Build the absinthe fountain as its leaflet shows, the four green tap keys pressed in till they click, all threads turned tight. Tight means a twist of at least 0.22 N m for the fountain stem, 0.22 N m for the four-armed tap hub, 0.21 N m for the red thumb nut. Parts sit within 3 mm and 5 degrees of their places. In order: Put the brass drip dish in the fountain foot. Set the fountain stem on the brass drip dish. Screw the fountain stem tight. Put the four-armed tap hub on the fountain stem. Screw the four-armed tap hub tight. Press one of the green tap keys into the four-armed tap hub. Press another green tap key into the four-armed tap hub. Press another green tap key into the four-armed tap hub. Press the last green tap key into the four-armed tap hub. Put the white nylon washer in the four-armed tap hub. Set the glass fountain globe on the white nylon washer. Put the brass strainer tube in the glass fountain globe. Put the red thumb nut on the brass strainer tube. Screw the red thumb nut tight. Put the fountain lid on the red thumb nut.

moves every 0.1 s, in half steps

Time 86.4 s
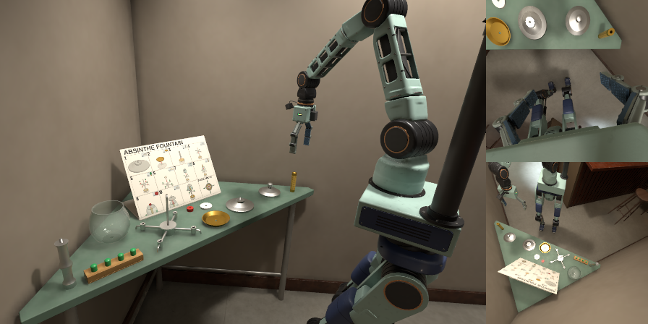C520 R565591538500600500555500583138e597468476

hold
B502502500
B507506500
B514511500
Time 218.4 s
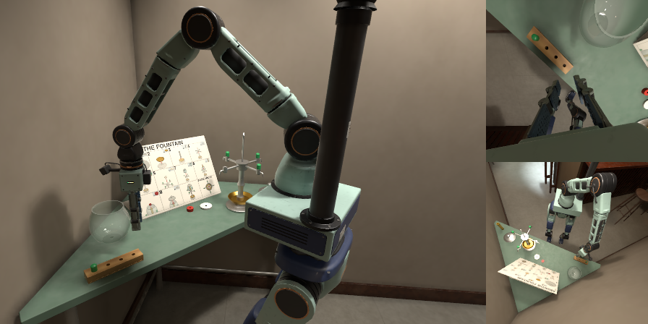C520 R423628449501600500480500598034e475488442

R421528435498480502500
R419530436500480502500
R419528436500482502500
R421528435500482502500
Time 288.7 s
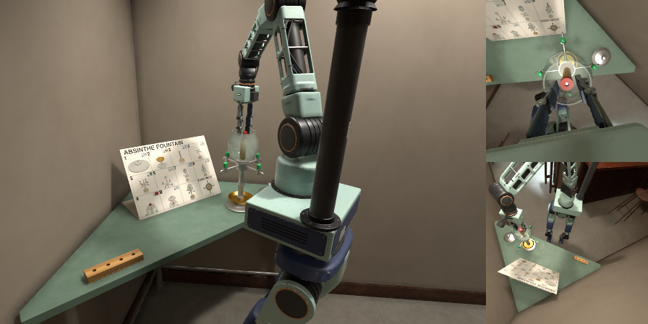C520 R506575545500600500554500584041e526467469

R500500500500396500500
R502500500500394500500
R502500500500396500500
R500500500500394500500
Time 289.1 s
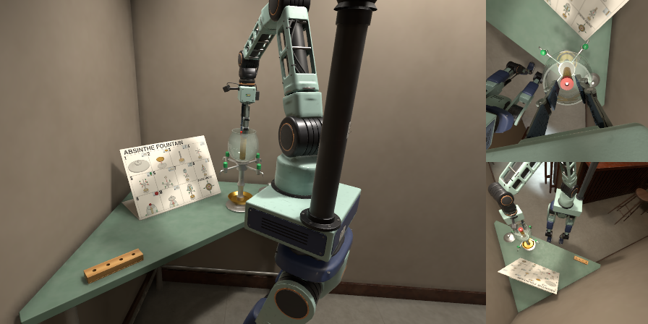C520 R506575545500600500489500599041e529467470

R500500500500396500500
R500500500500396500500
R500500500500396500500
R500500500500402500500
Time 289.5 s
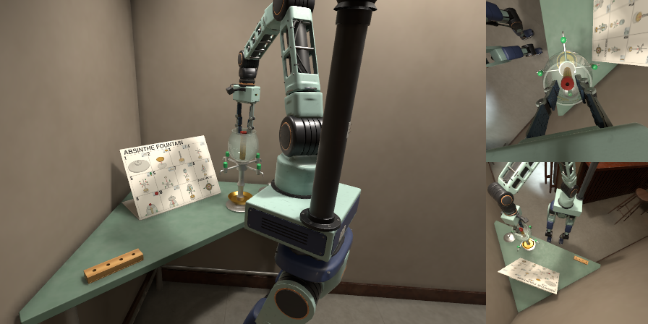C520 R506575545500600500416500554041e532467471

R500500500500440500500
R500500500500478500500
hold
R500500500500502500460
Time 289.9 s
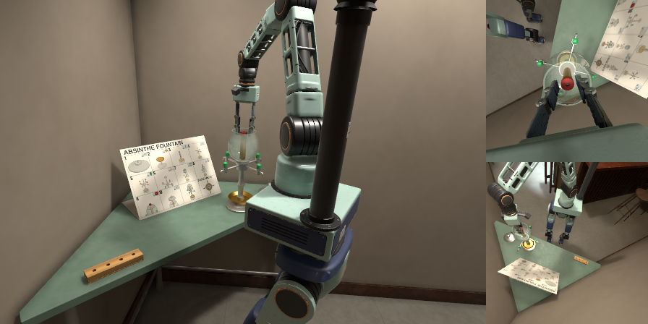C520 R506575545500600500404500529041e533467471

R500500500500502500460
R500500500500500500461
hold
hold
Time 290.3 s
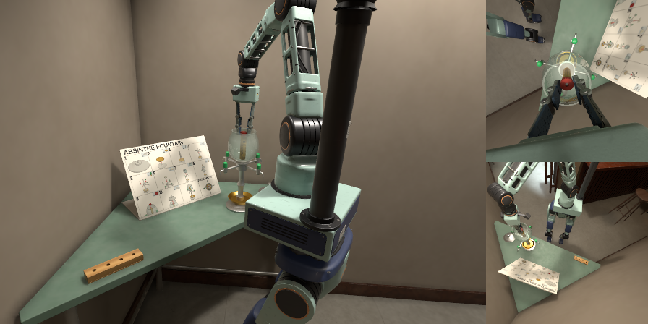C520 R506575545500600500404500529029e533467471

hold
R502500500500508500500
R502500500500544500500
R502500500500584500500
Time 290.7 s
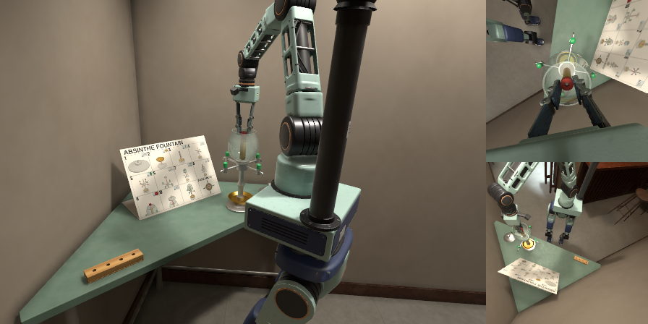C520 R506575545500600500409500542028e533467471

R502500500500604500500
R502500500500606500500
R502500500500604500500
R502500500500604500500
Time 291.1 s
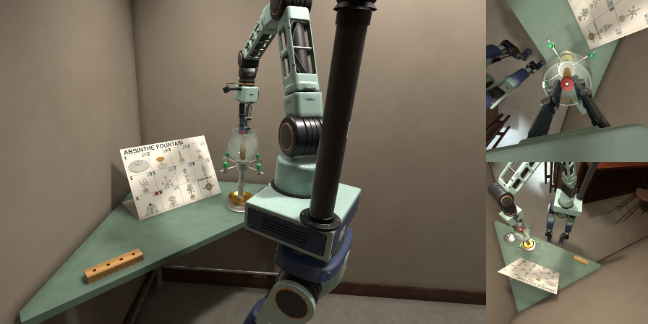C520 R506575545500600500465500594028e530467470

R502500500500604500500
R502500500500606500500
R502500500500606500500
R502500500500606500500
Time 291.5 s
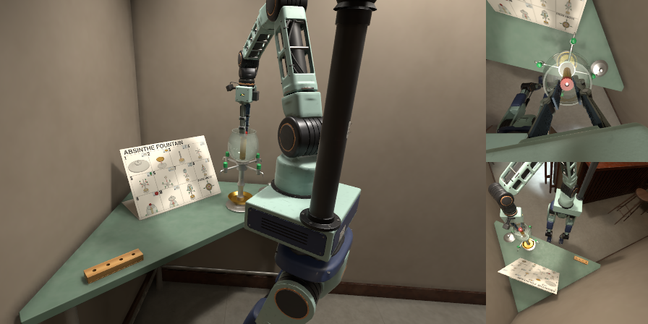C520 R506576545500600500542500591028e527467469

R502500500500604500500
R502500500500606500500
R502500500500606500500
R502500500500606502500
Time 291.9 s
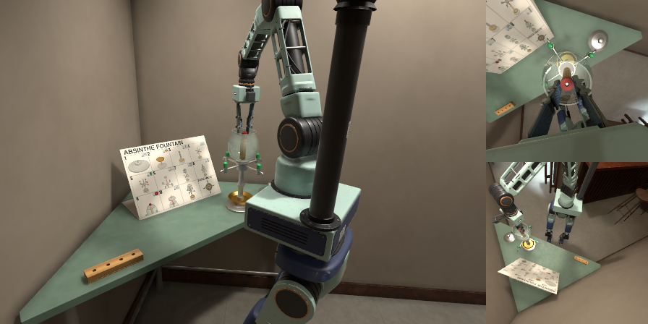C520 R506576545500600500594500535028e523467468

R502500500500606502500
R502500500500606502500
R502500500498604500500
R502500500500604502500
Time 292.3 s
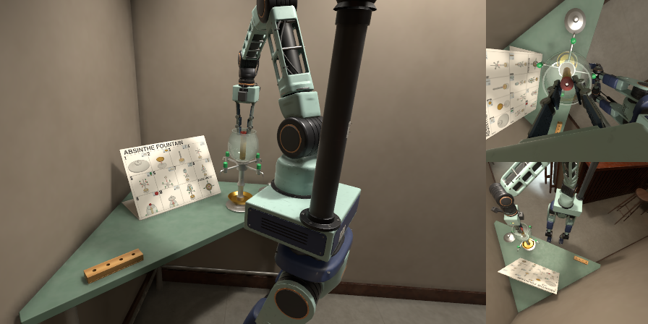C520 R506576545500600500590500457028e520468467

R502500500500604502500
R502500500500604500500
R502500500500606500500
R502500500500606500500
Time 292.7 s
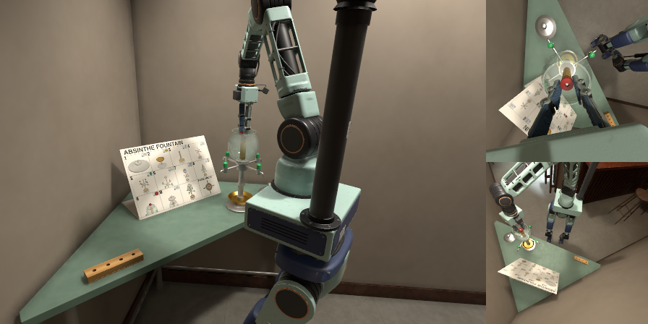C520 R506576545500600500534500406028e516469466

R502500500500606500500
R502500500500606500500
R502500500500604500500
R502500500500598500500
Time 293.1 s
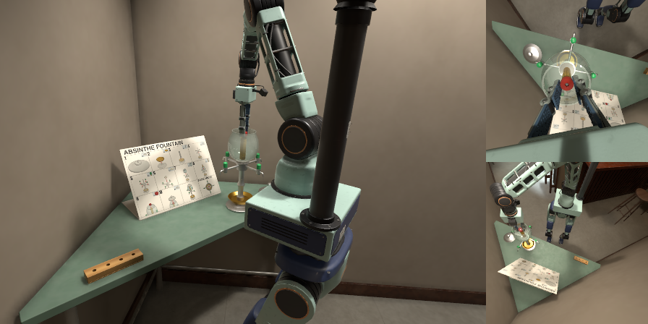C520 R506576545500600500457500410028e511470465

R502500500500562500500
R502500500500522500500
hold
hold
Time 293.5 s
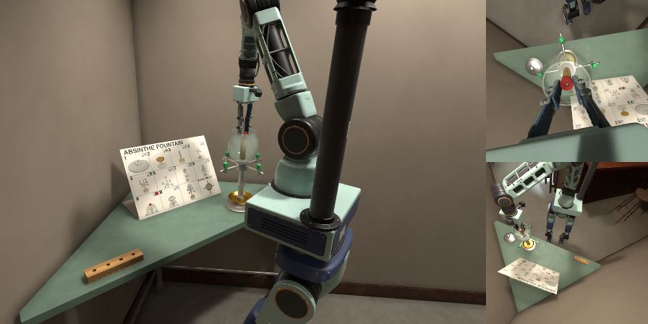C520 R506576545500600500433500425028e509470465

R502500500500498500513
hold
hold
R498500500
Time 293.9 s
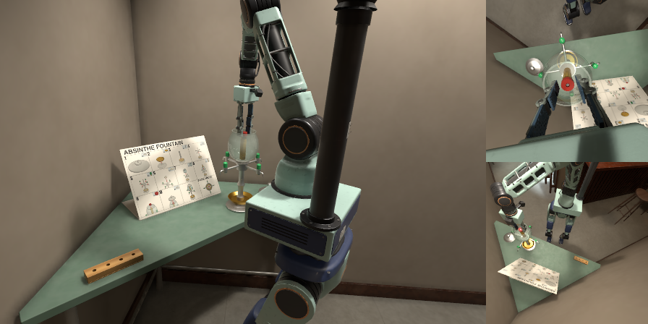C520 R507576545500600500434500425042e509470464

R498500500500492500500
R498500500500456500500
R500500500500418500500
R500500500500398500500
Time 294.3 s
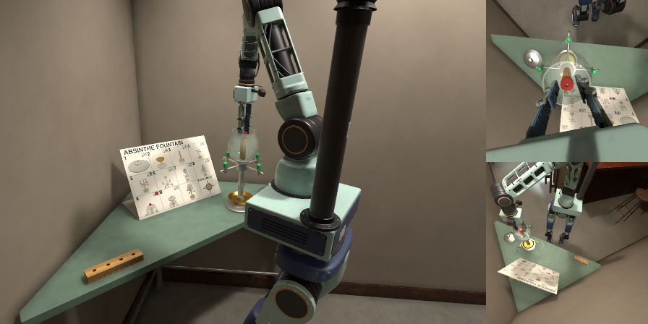C520 R506576545500600500461500408042e511470465

R500500500500396500500
R500500500500396500500
R500500500500394500500
R500498500500396500500
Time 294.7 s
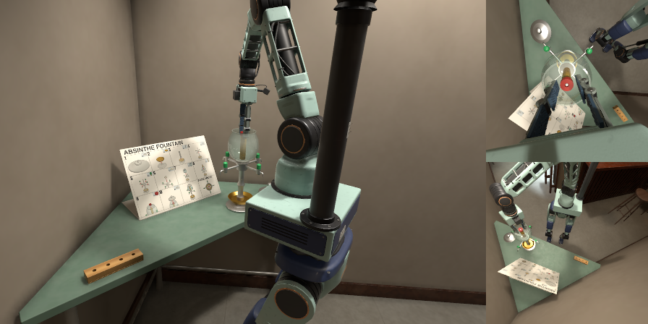C520 R506576545500600500538500407042e516469466

R500498500502396500500
R500500500502394500500
R500502500500394498500
R500500500500396498500
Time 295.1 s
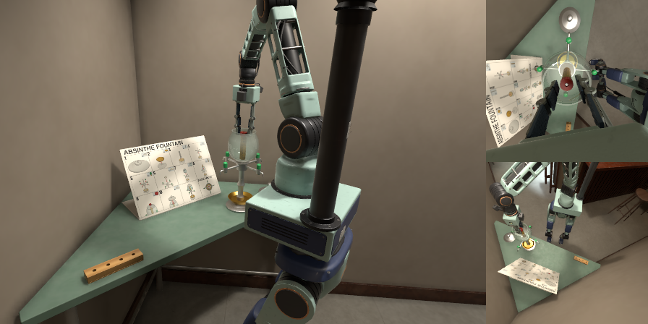C520 R506576545500600500592500461042e520468467

R500500500500394500500
R502500500500396500500
R502500500500396500500
R500500500500396500500
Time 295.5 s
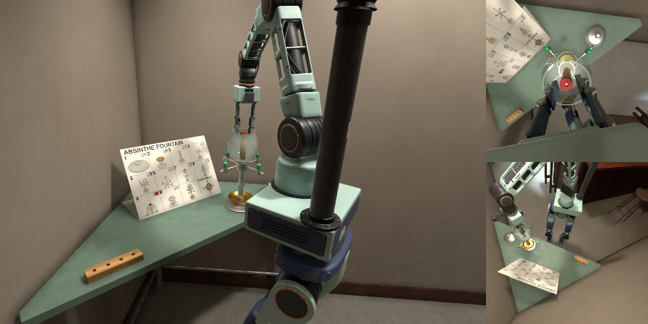C520 R506576545500600500592500539042e524467468

R500500500500398500500
R500500500500396500500
R500500500500394500500
R500500500500394500500
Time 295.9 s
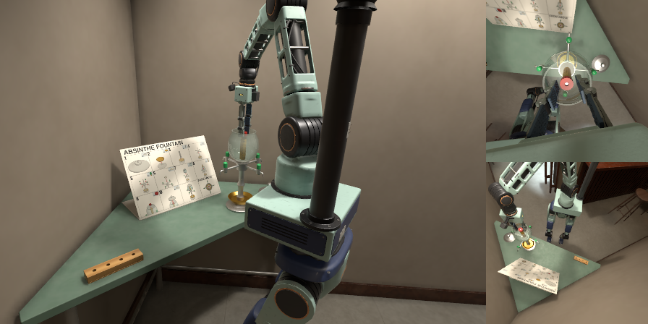C520 R506576545500600500537500593042e527467469

R500500500502396500500
R500500500502394498500
R500500500500394498500
R500500500500396500500
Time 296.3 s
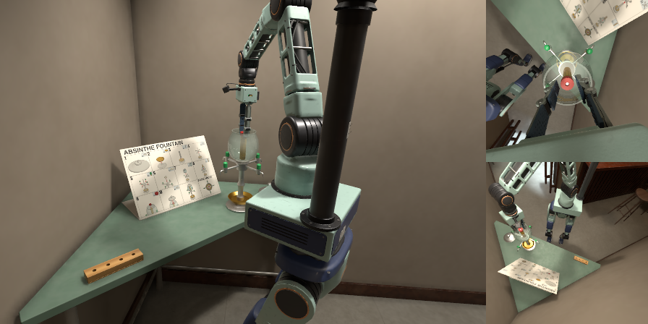C520 R506576545500600500460500591042e530467470

R500500500500398500500
R500500500500394500500
R500500500500404500500
R500500500500440500500
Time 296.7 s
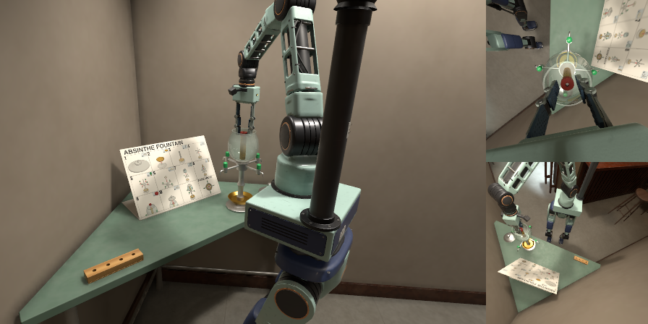C520 R506576545500600500408500539042e533467471

R500500500500478500500
hold
R500502500500500500460
R500500500500500500460
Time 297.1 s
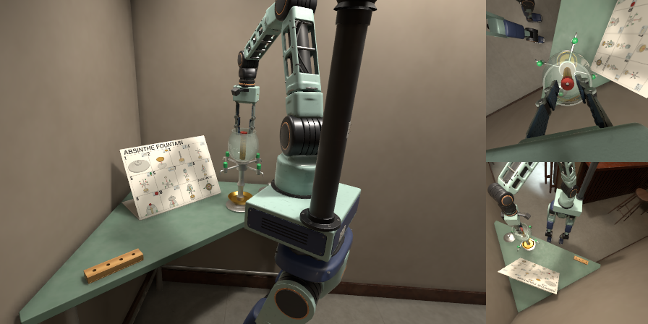C520 R506576545500600500404500529042e534467471

R500500500500500500460
R500500500500502500464
hold
R502500498500500500500
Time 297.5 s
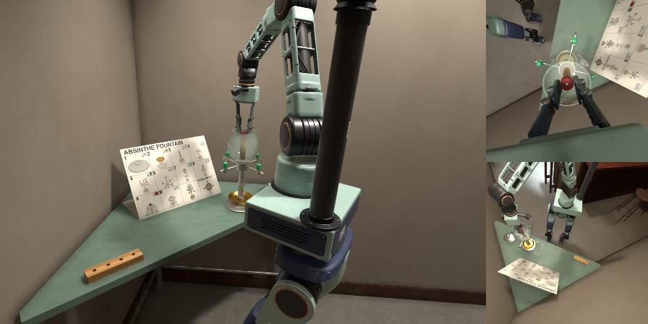C520 R506576545500600500405500530029e534467471

R502500498500506500500
R502500500500542500500
R502500500500582500500
R502500500500600500500
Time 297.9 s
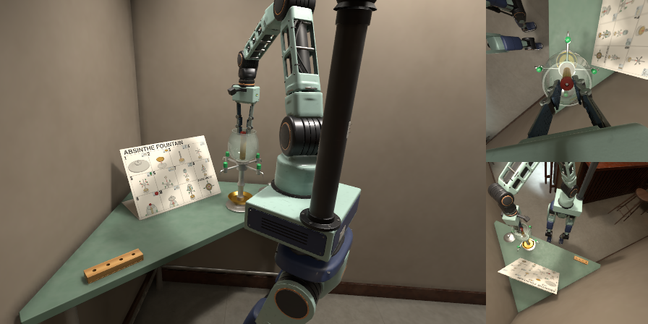C520 R506576545500600500418500557029e532467471

R502500500500602500500
R502500500500604500500
R502500500500602502500
R502500500500600502500
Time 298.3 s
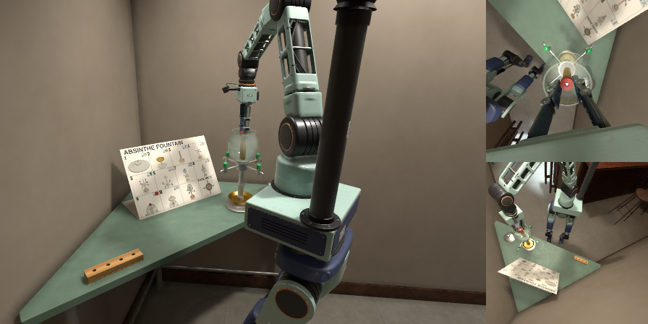C520 R506576545500600500471500596029e529467470

R500500500500602500500
R500500500500602500500
R500500500500602500500
R500500500500602500500
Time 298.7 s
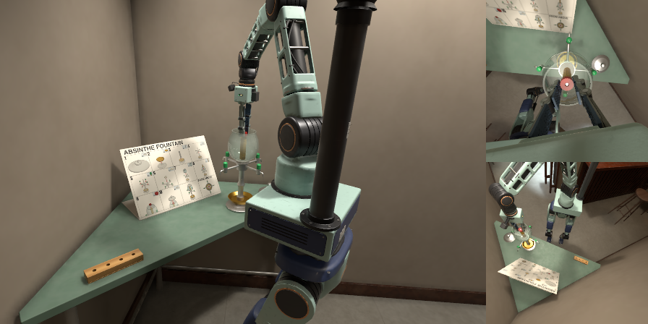C520 R506576545500600500554500584029e526467469

R500500500500602500500
R502500500500602500500
R502500500500602500500
R502500500500602502500
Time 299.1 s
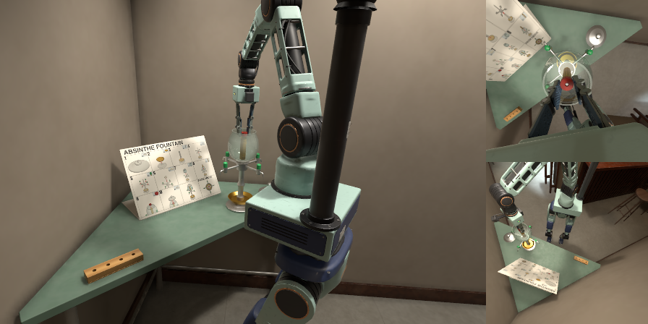C520 R506576545500600500597500523029e523467468

R502500500500602502500
R502500500500602502500
R502500502498602502500
R502500500498602502500
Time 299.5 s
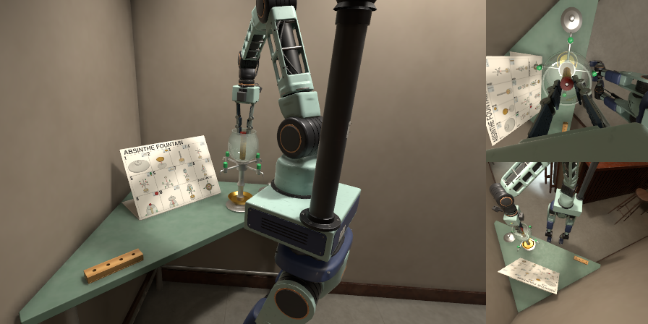C520 R506576545500600500586500449029e520468467

R502500500500600500500
R502500500500600500500
R502500500500602500500
R502500500500602500500
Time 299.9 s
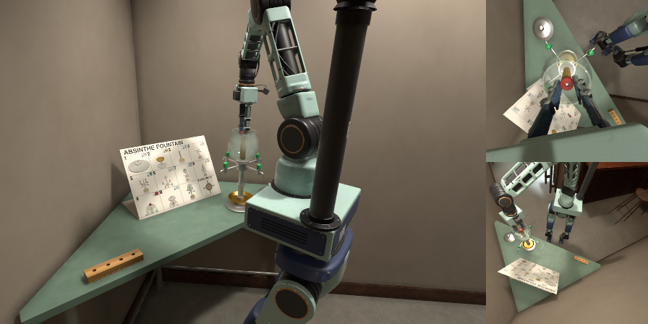C520 R506576545500600500527500404029e516469466

R502500500500598500500
R502500500500580500500
R502500500500560500500
R502500500500550500500
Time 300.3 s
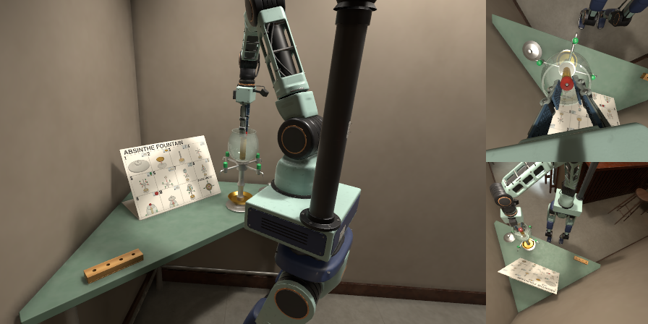C520 R506576545499600500472500404029e512470465

R500500500500548498500
R498500500500548498500
R498500500500544500500e481506495
R498500502500530502500
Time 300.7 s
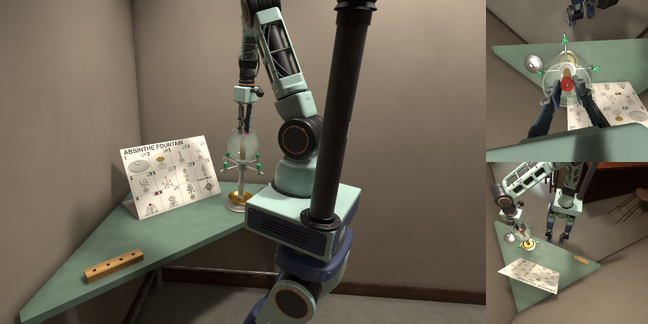C520 R506576545500600500441500419028e509471465

hold
hold
R498500502500522500500
R498500502500538500500
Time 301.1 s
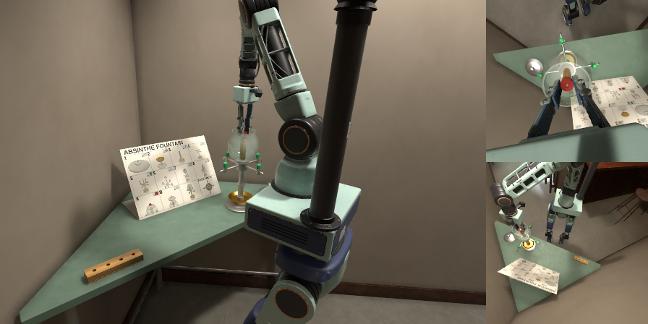C520 R506576545500600500430500428028e508471465

R498500502500530500500
hold
hold
R500500502502504502516
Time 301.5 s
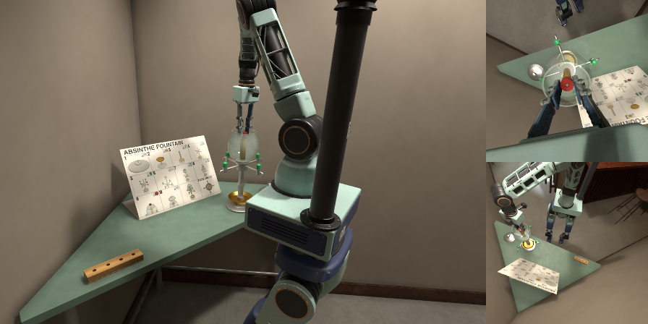C520 R506576545500600499422500437028e507471465

hold
R500500500500502500500
hold
R500496500
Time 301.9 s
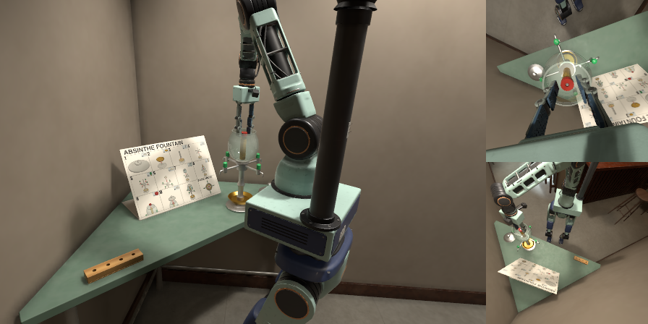C520 R506576545500600500421500438044e507471464

R500474500
R503452504500496500500
R522446522500478500500
R547456544500458500508
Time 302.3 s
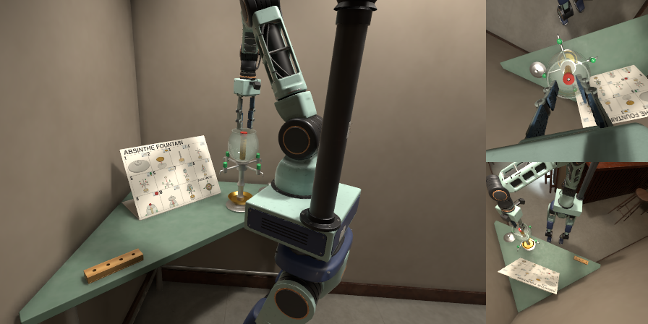C520 R508568547500600500426500433044e510470464

R564474561500442500500
R571490568500434498500
R569508567500434498500
R567524565500436500500
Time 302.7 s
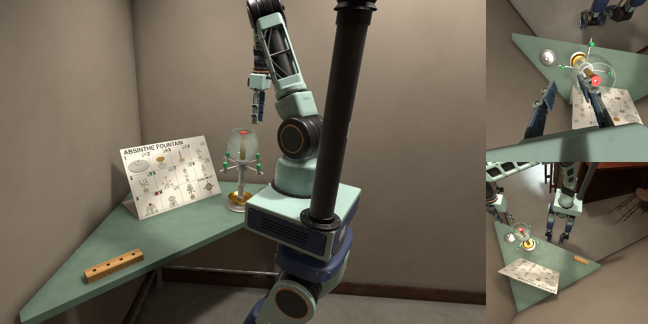C520 R523565561500600500463500407052e514474476

R552554551500450500500
R533580535502466500500
R523598524502474500500
R522598520502478500500
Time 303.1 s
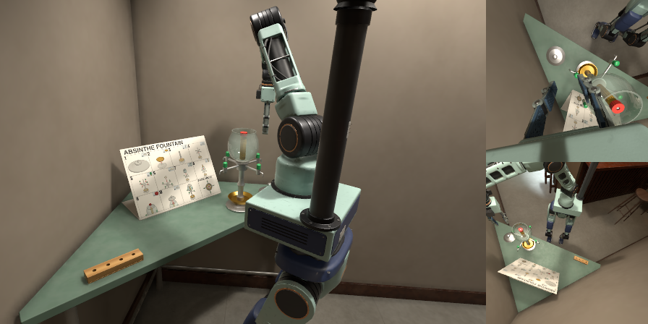C520 R531577569500600499491499400052e517481488

R522600522502478500500
R520598523502478500500
R520598521502478500500
R522600522502478502500
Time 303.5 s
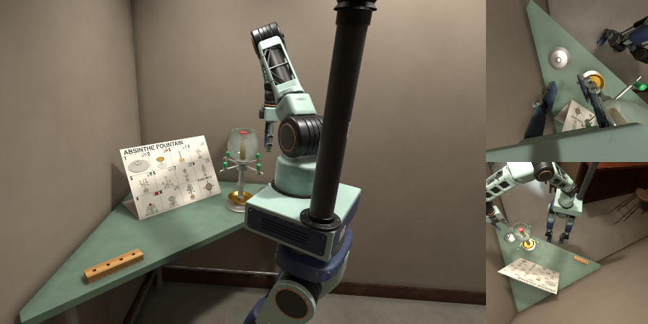C520 R536599573500600499508499400052e519491499

R522596522502478502500
R522598522502478500500
R520598523502478500500
R520594521502478500500
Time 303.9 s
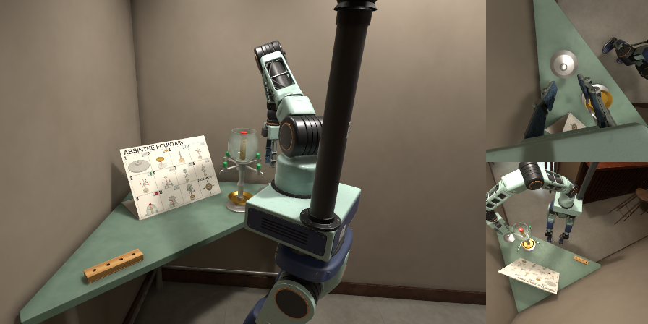C520 R541621578500600499524499403052e523504509

R517578515502484500500
R510558508502490500500
R503536504
R502516502
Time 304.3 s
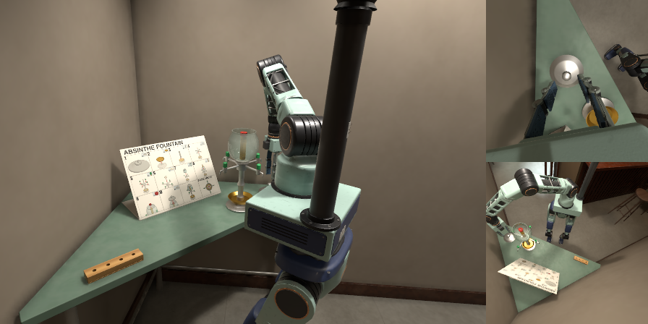C520 R544637581500600499535499406052e526513514

R500504502
R500502500
hold
hold
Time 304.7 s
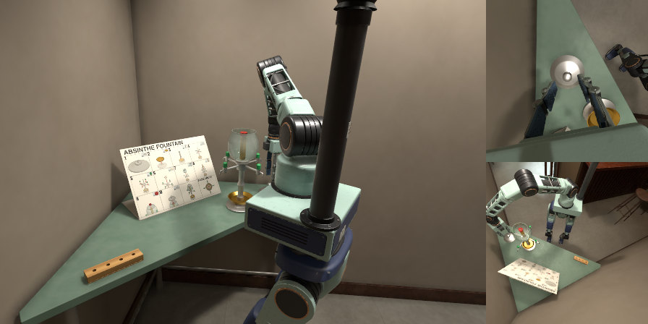C520 R544638581500600500535500406052e526513514

hold
R500522498
R498542498
R498546498
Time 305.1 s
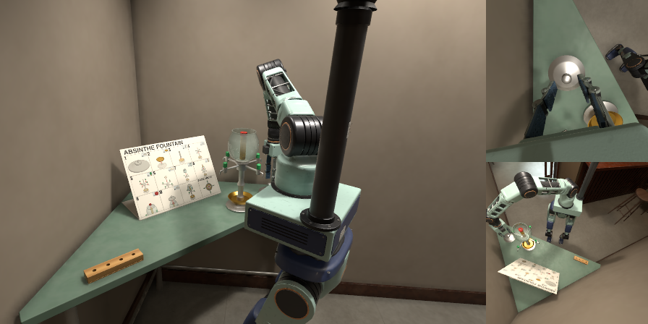C520 R544643581500600500535500406052e526516516

R500536500
R500532500
R500530500
R500518500
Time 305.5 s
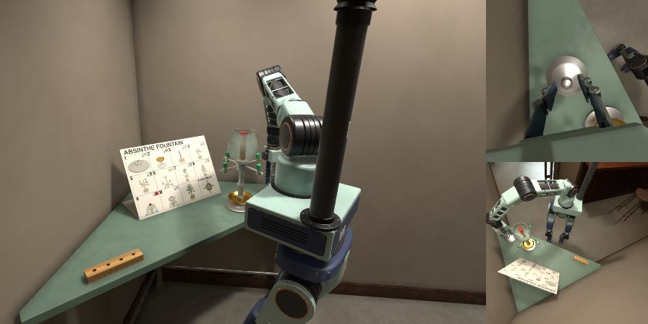C520 R544651581500600500535500406052e526521517

hold
hold
R500500500500500500460
R500500500500500500460
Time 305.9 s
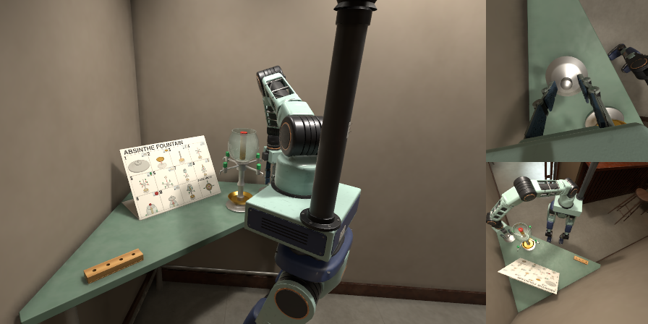C520 R544651581500600500535500406047e527522518

R500500500500500500460
R500500500500500500460
R500500500500500500470
R500500500
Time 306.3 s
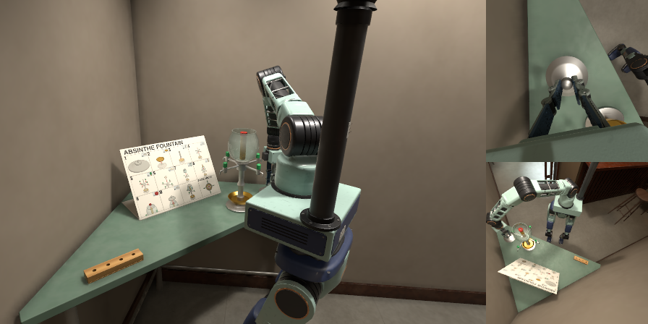C520 R544651581500600500535500406025e527522518

hold
hold
R500478500
R500452500
R498420498
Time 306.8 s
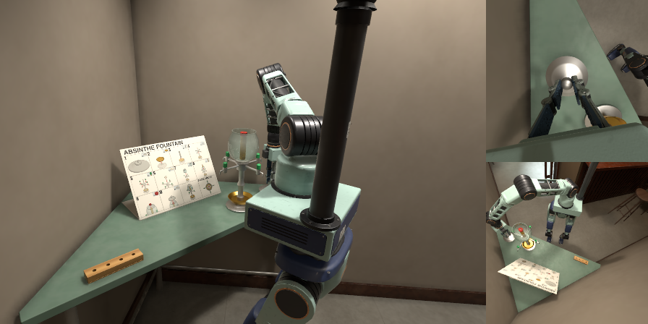C520 R544648581500600500535500406025e526518516

R495398497
R495386495500498500500
R495388495
R495388495
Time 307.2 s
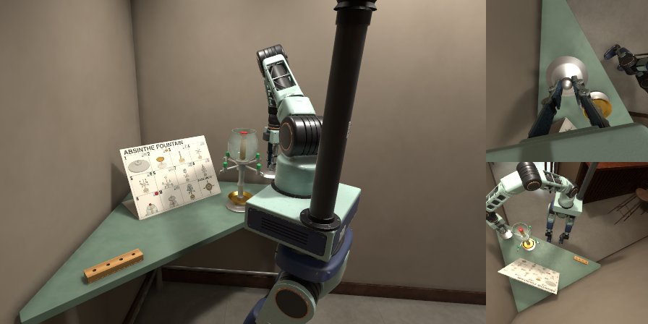C520 R543623580500600501536501407024e525503509

R493390493
R493390493498498500500
R490388492
R488388488498498500500
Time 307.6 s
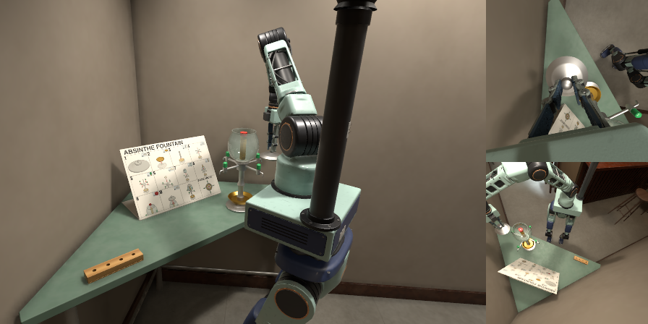C520 R541599578500600500536500407024e524491500

R485392482500496500500
R480392479500494500500
R478392478
R478394480498496500500
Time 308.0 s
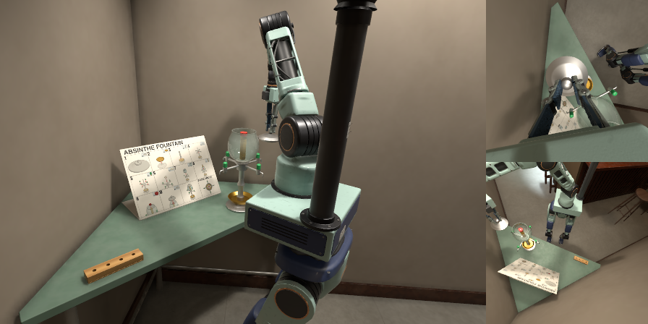C520 R537575574500600501539501408024e524481490

R475396476498494500500
R463408466500492500500
R451430452500488500500
R436462437498484500500
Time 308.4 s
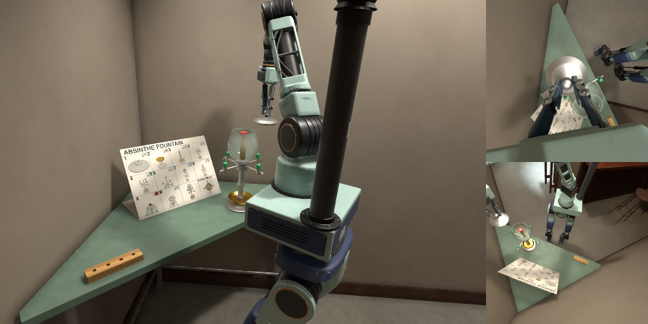C520 R529556567500600501545501411024e524473479

R424486427498480500500
R418496421498478500500
R421498425500480500500
R441506442498484500500
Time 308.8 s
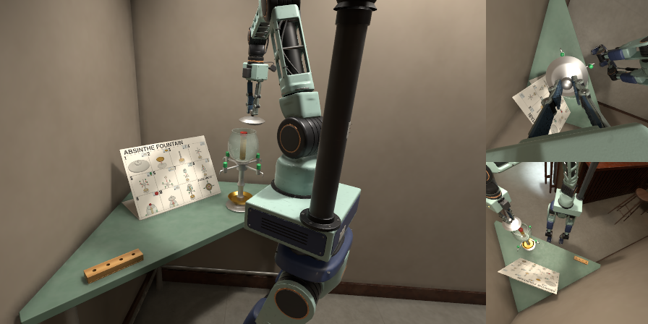C520 R512554551500600501558501419024e523466465

R458514457498488500500
R478516480498494500500
R493510495
R500506500
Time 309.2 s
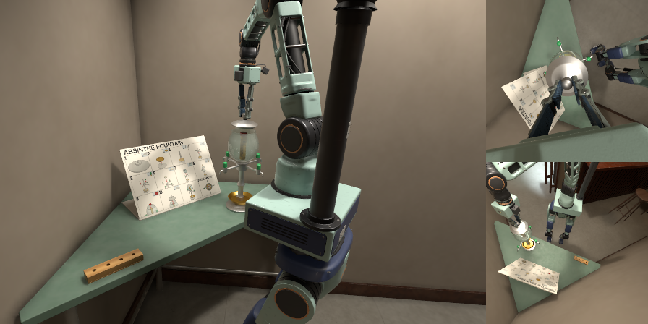C520 R506557545500600500562500422024e523465462

R500502500
hold
hold
R500510498
